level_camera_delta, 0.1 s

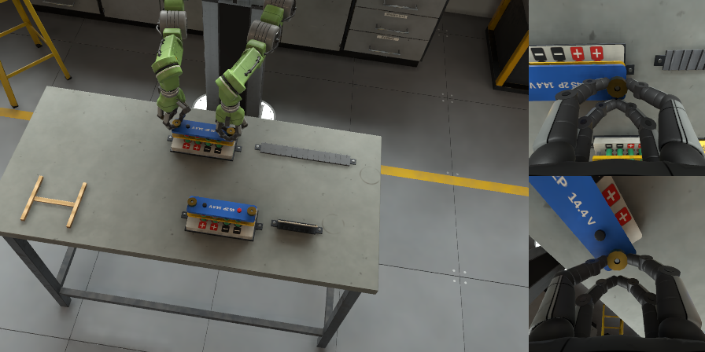R -226 1444 1134, -1 100 0, -65 0 -76, 22, tips 17 -18 145, 18 19 146, -18 5 145, -18 -4 145. L -26 1445 1084, 0 100 1, 98 0 -18, 19, tips 19 18 145, 18 -17 145, -18 -5 146, -18 4 146. Base. Camera 1548, 5 84 53, 100 -6 0

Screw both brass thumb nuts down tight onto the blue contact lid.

R500500500500501500485t502519492i500471487m500477484r500523484 L499500499500500500484t500481491i500528487m500526482r500474481 B500500500
